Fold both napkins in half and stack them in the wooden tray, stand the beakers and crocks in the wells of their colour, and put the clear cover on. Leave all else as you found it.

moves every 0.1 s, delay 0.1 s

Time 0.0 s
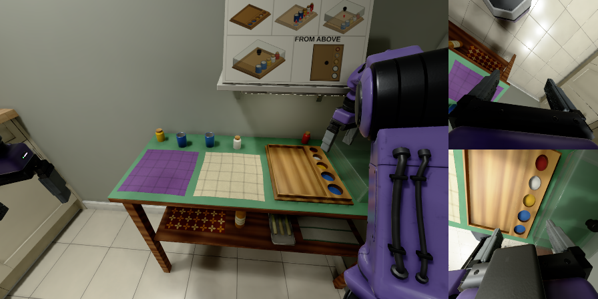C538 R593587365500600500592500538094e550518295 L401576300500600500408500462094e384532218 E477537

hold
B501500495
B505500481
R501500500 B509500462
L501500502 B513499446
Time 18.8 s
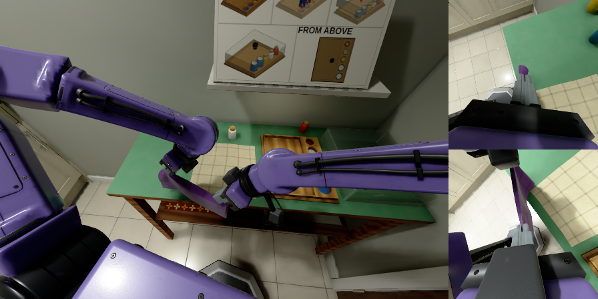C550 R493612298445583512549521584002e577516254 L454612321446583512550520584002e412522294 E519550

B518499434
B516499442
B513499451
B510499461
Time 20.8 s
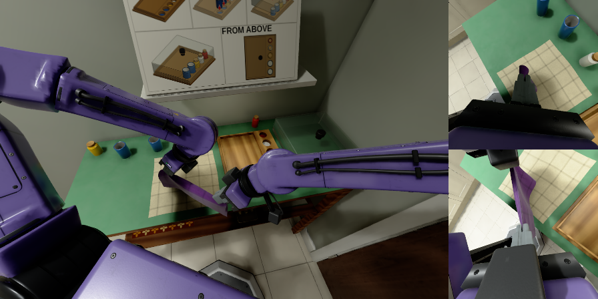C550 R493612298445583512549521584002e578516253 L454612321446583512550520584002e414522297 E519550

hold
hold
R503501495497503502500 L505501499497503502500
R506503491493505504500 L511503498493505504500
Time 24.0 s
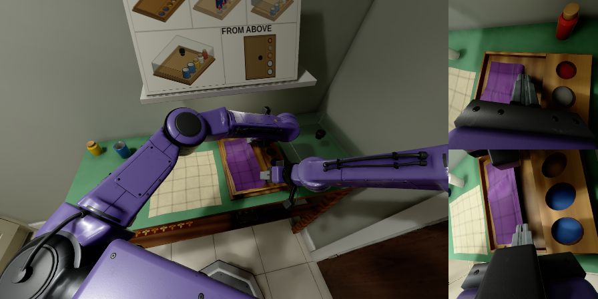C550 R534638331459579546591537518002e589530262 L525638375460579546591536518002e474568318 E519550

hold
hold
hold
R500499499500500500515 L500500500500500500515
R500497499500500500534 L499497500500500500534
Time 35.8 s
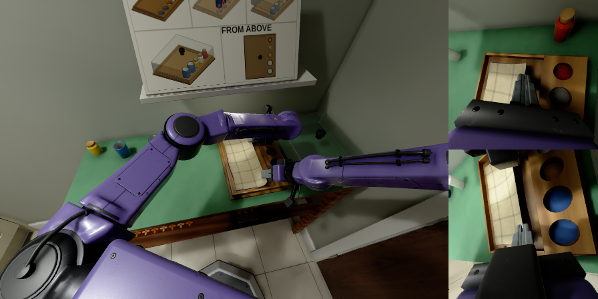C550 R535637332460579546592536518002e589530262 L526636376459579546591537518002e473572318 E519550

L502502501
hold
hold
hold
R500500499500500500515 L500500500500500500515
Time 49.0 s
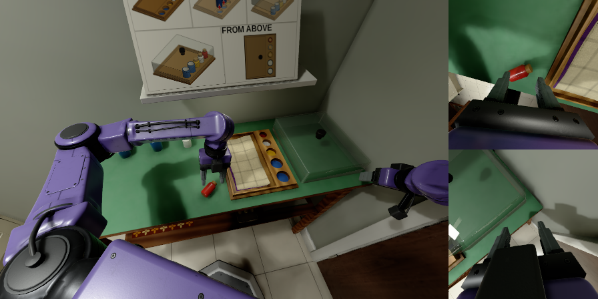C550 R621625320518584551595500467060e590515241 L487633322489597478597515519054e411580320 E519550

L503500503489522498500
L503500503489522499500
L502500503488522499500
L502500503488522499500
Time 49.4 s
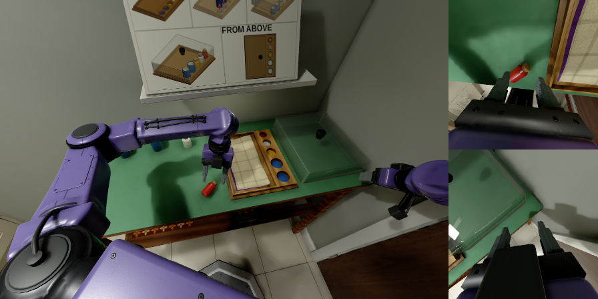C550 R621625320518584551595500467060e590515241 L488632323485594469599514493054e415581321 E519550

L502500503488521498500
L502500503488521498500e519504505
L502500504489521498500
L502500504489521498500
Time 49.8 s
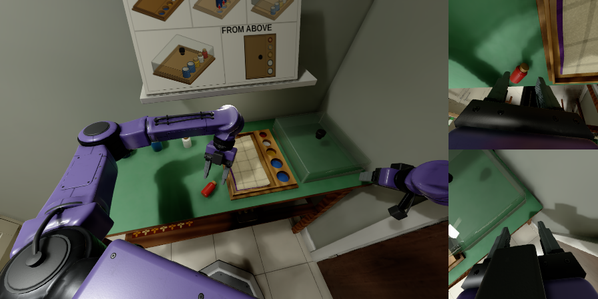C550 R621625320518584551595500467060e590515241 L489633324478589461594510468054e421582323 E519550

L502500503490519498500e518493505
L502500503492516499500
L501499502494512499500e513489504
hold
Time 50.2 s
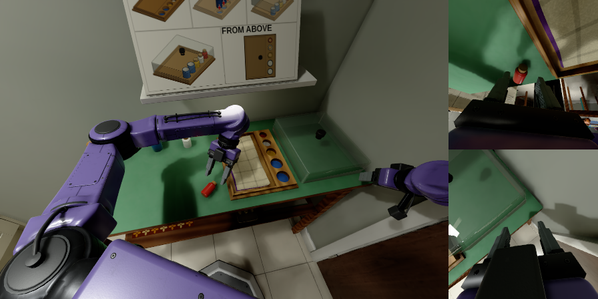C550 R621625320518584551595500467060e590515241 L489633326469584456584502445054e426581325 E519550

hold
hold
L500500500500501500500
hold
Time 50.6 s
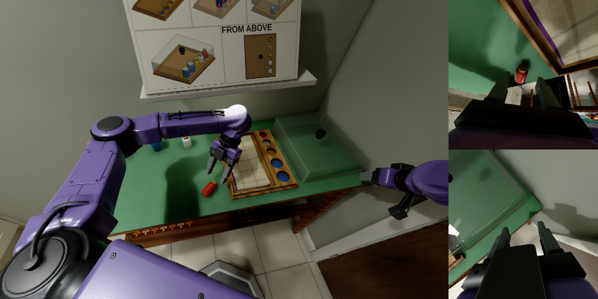C550 R621625320518584551595500467060e590515241 L489632326467583455580500440054e428579325 E519550

hold
L495509495
L490518490500501500500
L488524487
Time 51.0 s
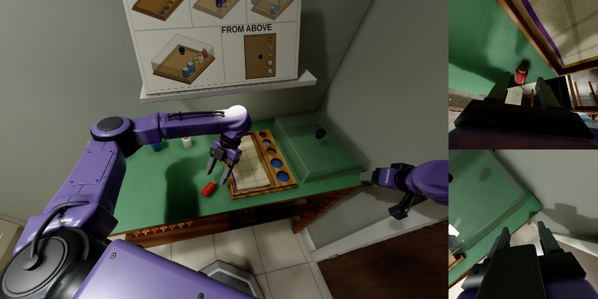C550 R621625320518584551595500467060e590515241 L489633325466583456580500439054e428579325 E519550

L489523487
L492517490
L495511494500500500470
L498505497
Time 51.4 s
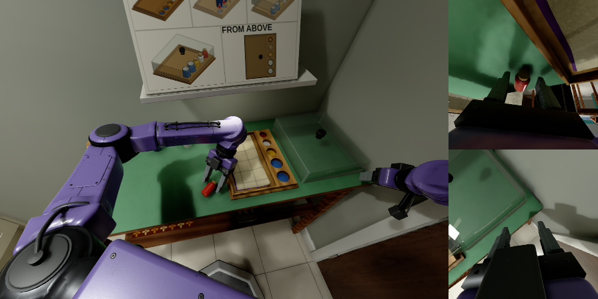C550 R621625320518584551595500467060e590515241 L486640322466583456579500439052e424584324 E519550

L499503498
hold
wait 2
L503493502503499499490
L507484506507498497500
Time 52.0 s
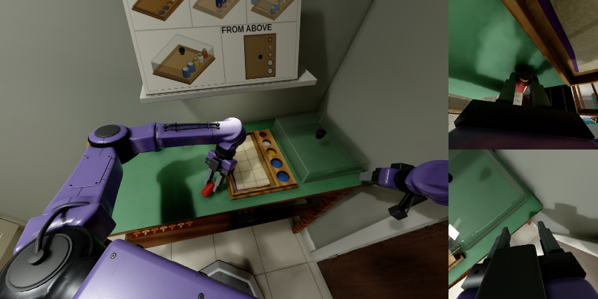C550 R621625320518584551595500467060e590515241 L485641321466583456579500439031e424585324 E519550

L514477513513496495500
L520474519517495493500
L524477523520494492500e502494501
L526480525522493491500e504498501
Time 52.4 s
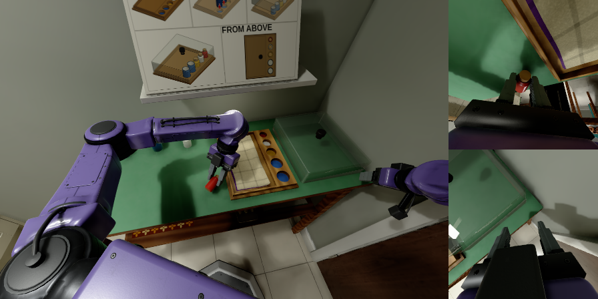C550 R621625320518584551595500467060e590515241 L490634325472590467582504442031e423581324 E519550

L527483526523493491500e505501501
L527484527523493491500
L528486530523493491500
L529487532523493491500
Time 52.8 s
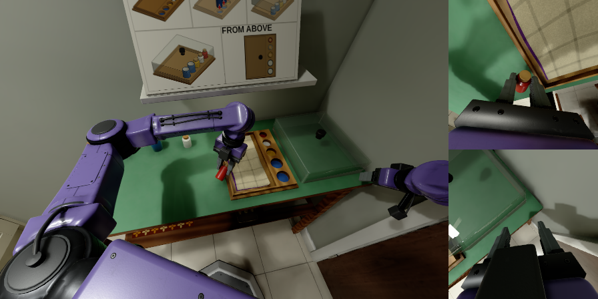C550 R621625320518584551595500467060e590515241 L498629334483598489586509451031e425581324 E519550

L530489535524493491500e514505502
L532491538524493491500e517508502
L533493541524493491500e518512501
L535495544523493490500e522512501
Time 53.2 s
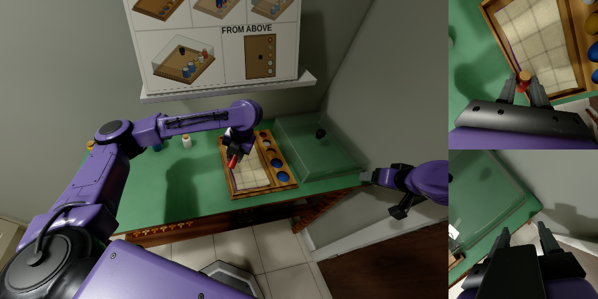C550 R621625320518584551595500467060e590515241 L508626345493599513591512460031e429582325 E519550

L536496546523494490500e522513500
L536498548524493491500e525512500
L535499547524493491500e524512499
L535499545524493491500e525512498
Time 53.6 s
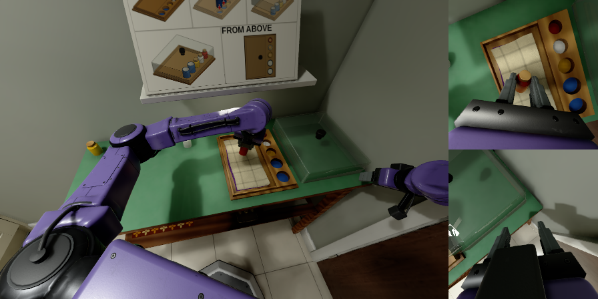C550 R621625320518584551595500467060e590515241 L520624360500593537595511471031e436586325 E519550

L534499542524494491500
L534499539524494491500
L533500536524494491500
L532500534524494491500e525506496
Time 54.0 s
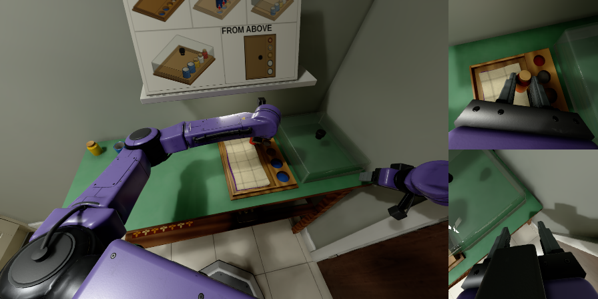C550 R621625320518584551595500467060e590515241 L529624372505582557597509479031e445589325 E519550

L530502531523494491500e526508495
L527505528521494492500
L522510522517495493500
L516513516512497495500
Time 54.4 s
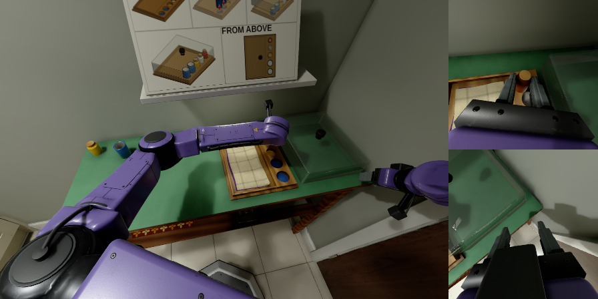C550 R621625320518584551595500467060e590515241 L539625382507565576599503488031e453590323 E519550

L509511509507499497500
L504507504
hold
L500501500501500500500
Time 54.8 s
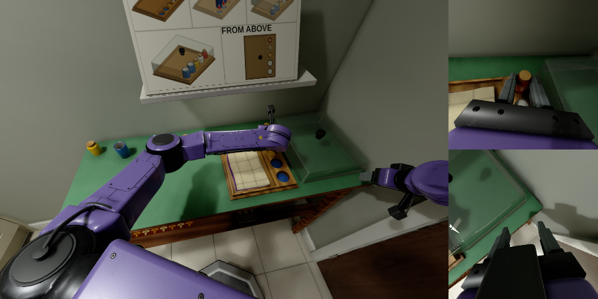C550 R621625320518584551595500467060e590515241 L543628386508556582600500491031e457592322 E519550

hold
hold
hold
L499500500
L497501501
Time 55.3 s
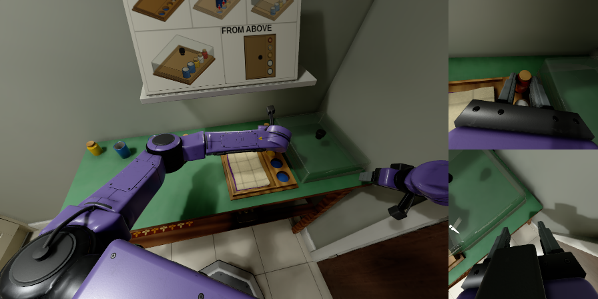C550 R621625320518584551595500467060e590515241 L543628386508556583600500491031e457592322 E519550

L497503502
L497505502
L499506501
L499506500
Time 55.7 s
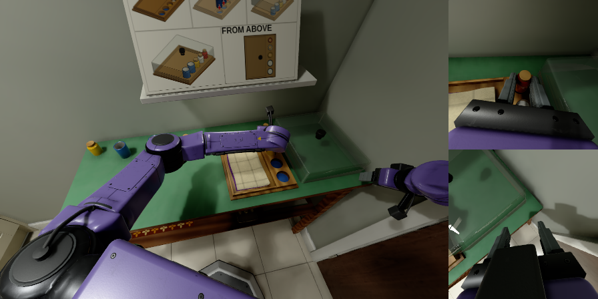C550 R621625320518584551595500467060e590515241 L542629387508556583600500491031e457592322 E519550

L500506500
L500507500
L500507500e501506498
L500507500
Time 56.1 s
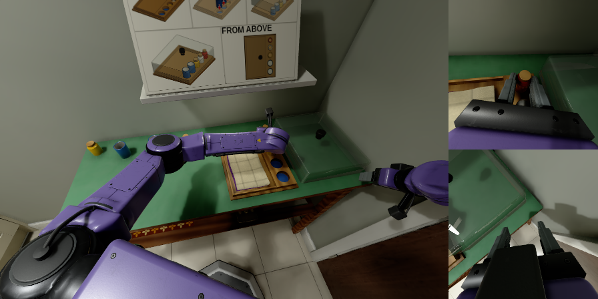C550 R621625320518584551595500467060e590515241 L542632387508556583600500491031e457592322 E519550

L500506500
L500507499
L500505499
hold
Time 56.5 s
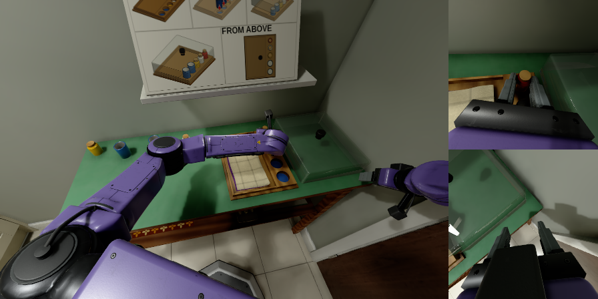C550 R621625320518584551595500467060e590515241 L542633387508555583600500491031e457594322 E519550

hold
L500505500498500501515
L500503498
L499495489
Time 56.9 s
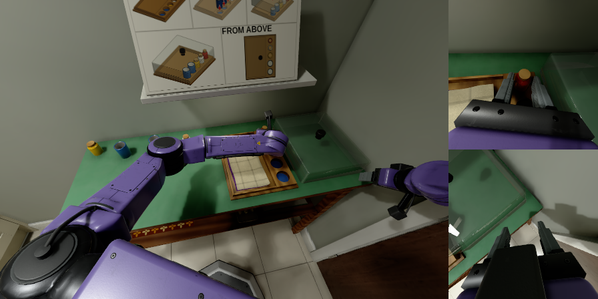C550 R621625320518584551595500467060e590515242 L542634387508555583600500491046e457594322 E519550

L498484476
L496476465e488501502
L493473460500500500511e487503502
L483477465499499500500e480505502
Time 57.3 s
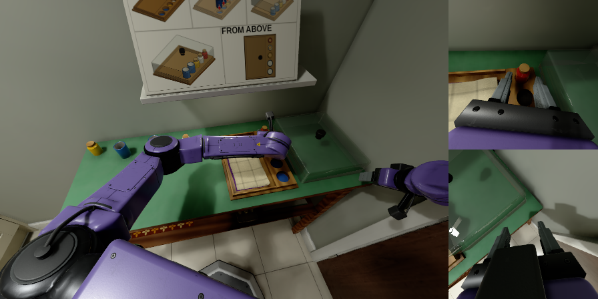C550 R621625320518584551595500467060e590515242 L542629379508556583600500491056e455594322 E519550

L469482473498497500500
L451490485496495500500
L436496494494494500500e446501502
L427500500493493500500e438502498
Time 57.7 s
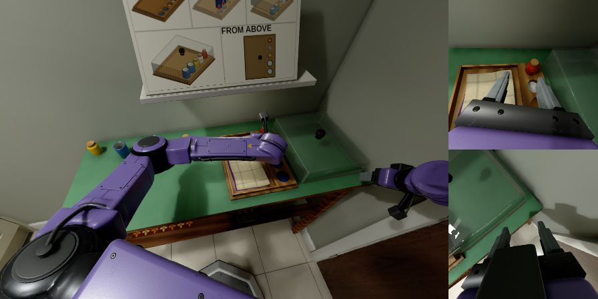C550 R621625320518584551595500467060e590515241 L532624371506558581600499494057e447595323 E519550

L423502502492493500500e436500494
L421503501491492500500e436497490
L421502500490491500500e437493487
L421501497489490500500e438491483
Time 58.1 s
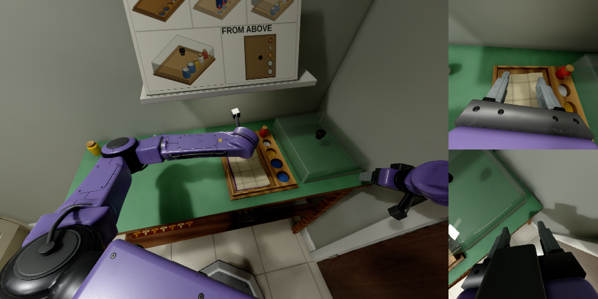C550 R621625320518584551595500467060e590515241 L508624371500565576600498501057e427595322 E519550

L421499495489490500500e439488479
L421498494489491500500e440483475
L422496493491491500500e440482470
L425497494492492500500e445481467
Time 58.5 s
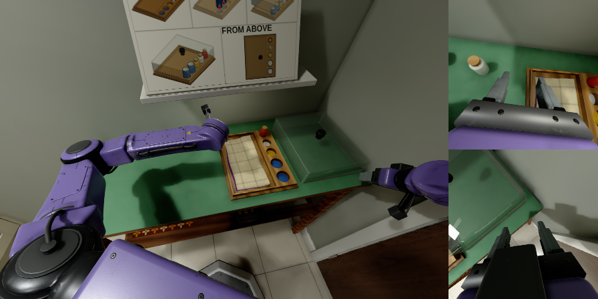C550 R621625320518584551595500467060e590515241 L483624370494573568599499511057e407591316 E519550

L431499495493493500500
L445504500494495500500
L460508504
L477508505497498500500
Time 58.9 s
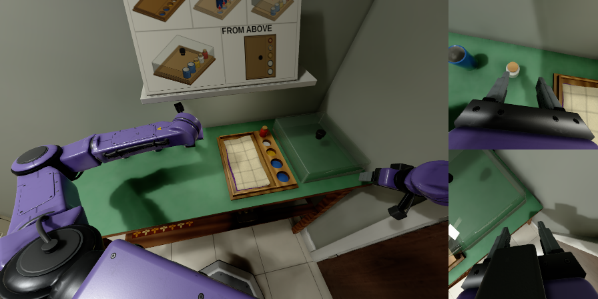C550 R621625320518584551595500467060e590515241 L463624369490578562598499517057e391585306 E519550

hold
hold
hold
hold
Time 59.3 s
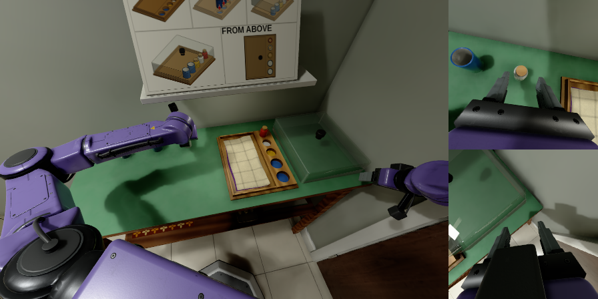C550 R621625320518584551595500467060e590515241 L459626370489579560598500519057e388584303 E519550

L498507505
L496513510
L495520515
L495522516
L496521516
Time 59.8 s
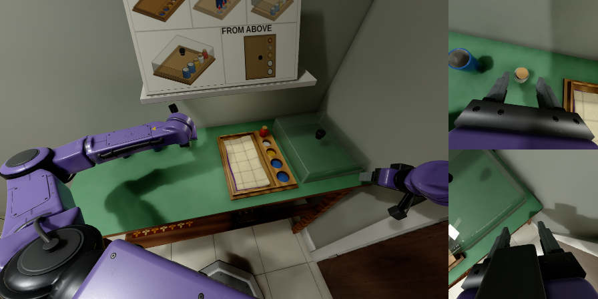C550 R621625320518584551595500467060e590515241 L458629373489579560598500519057e388585303 E519550

L496517513
L498512509
L499507505501500500473
hold
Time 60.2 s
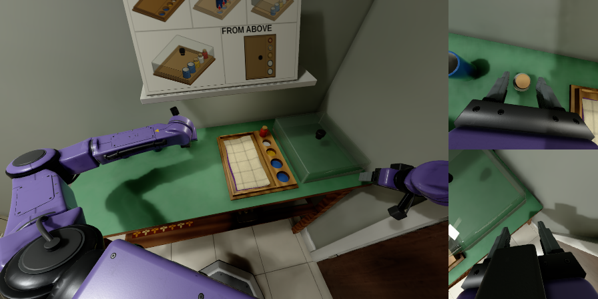C550 R621625320518584551595500467060e590515241 L456635377489579560598500519057e389586304 E519550

L500502501
hold
hold
L500501501499500500492
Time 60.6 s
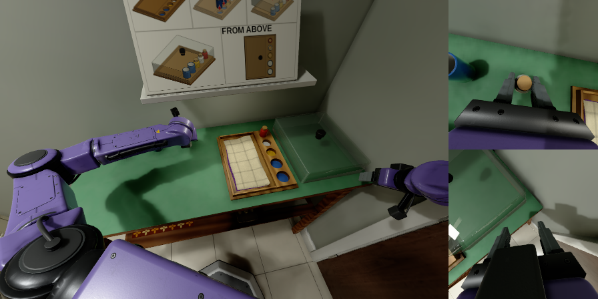C550 R621625320518584551595500467060e590515242 L456636378489578561598500519035e389587304 E519550

hold
hold
hold
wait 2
L507490500e505503504
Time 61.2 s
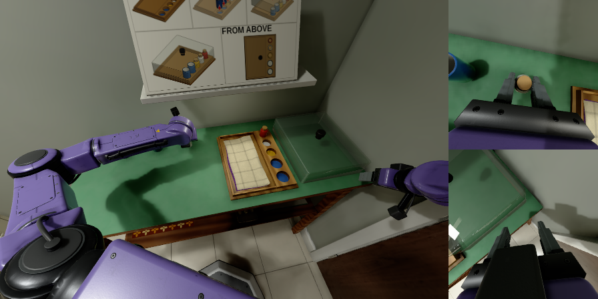C550 R621625320518584551595500467060e590515242 L456636378489579560598500519035e390586304 E519550

L516480500e510504509
L535474500
L552475499
L566481499e551510535
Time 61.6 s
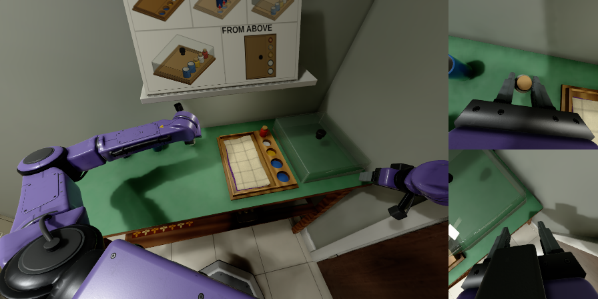C550 R621625320518584551595500467060e590515241 L463630378489579560598500519035e393587306 E519550

L572488499e559510535
L575492499e563510531
L576494498e566507527
L576496497e569505522
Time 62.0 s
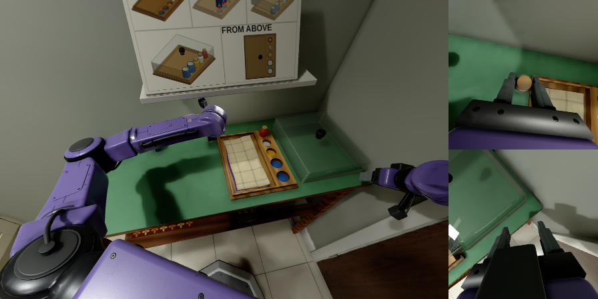C550 R621625320518584551594500467060e590515241 L485626378488579560598500519035e410590317 E519550

L576497497e570502517
L576498497e570501511
L576498497e572498506
L576498498e574497500
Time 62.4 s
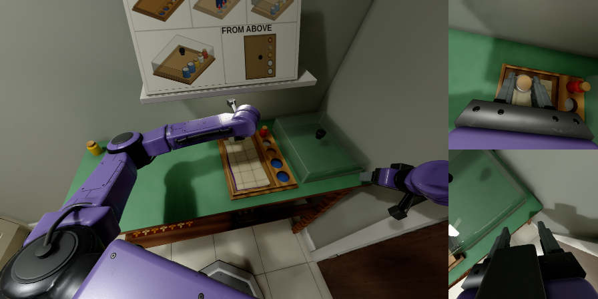C550 R621625320518584551594500467060e590515241 L509626377488579560598500519035e432592324 E519550

L575497499e574493495
L572498500e572492489
L566501500
L552506500
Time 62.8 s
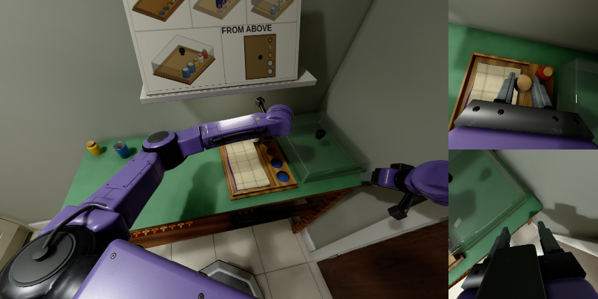C550 R621625320518584551594500467060e590515241 L533625377488579560598500520035e456590323 E519550

L537510500
L520509501
hold
hold
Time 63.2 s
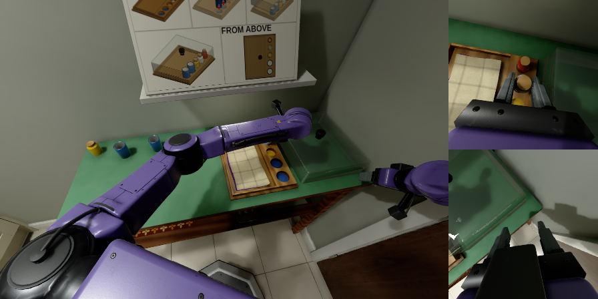C550 R621625320518584551595500467060e590515241 L545628377488579560598500519035e471587318 E519550

L500501501
hold
L500500500
hold
L498501499
L497501499
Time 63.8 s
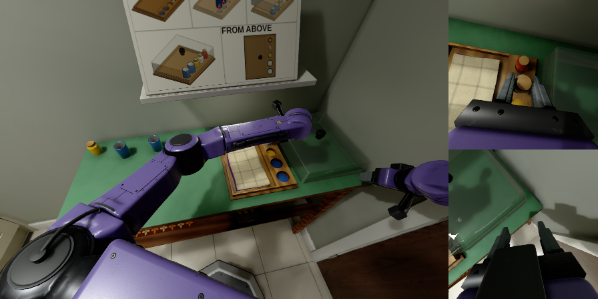C550 R621625320518584551595500467060e590515241 L545628377489579560598500519035e472587318 E519550

L496502499
L496503499
L498504499
L499505499
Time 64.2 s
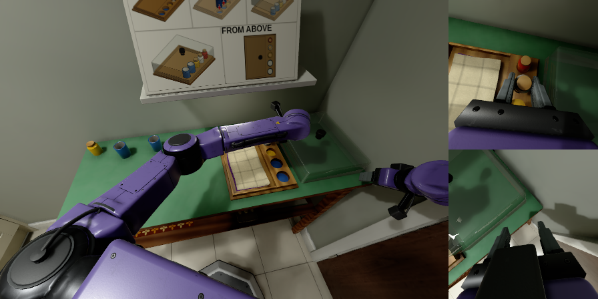C550 R621625320518584551595500467060e590515241 L544629377489579560598500519035e470588318 E519550

L500505499
L500506500
L500506500
L500506500e501506498
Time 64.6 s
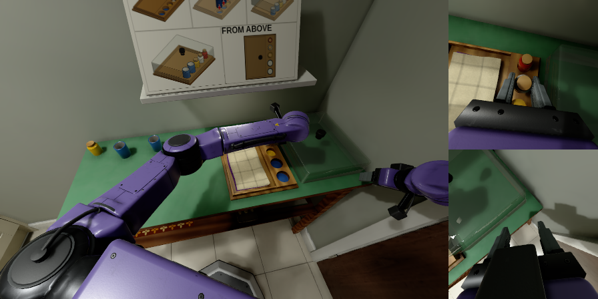C550 R621625320518584551595500467060e590515241 L544631377489579560598500519035e470588318 E519550

L500506500
L500506500
L500506499
L500504499
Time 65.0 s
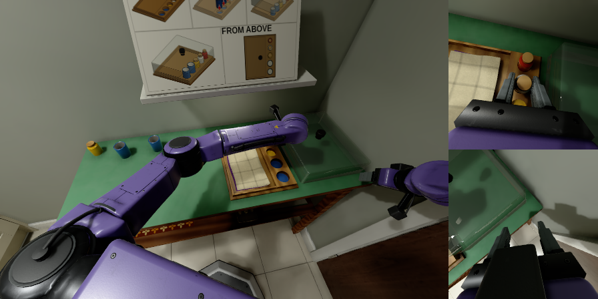C550 R621625320518584551595500467060e590515241 L544633377488579560598500519035e470590318 E519550

hold
L500501500
hold
hold
L500501500500500500514
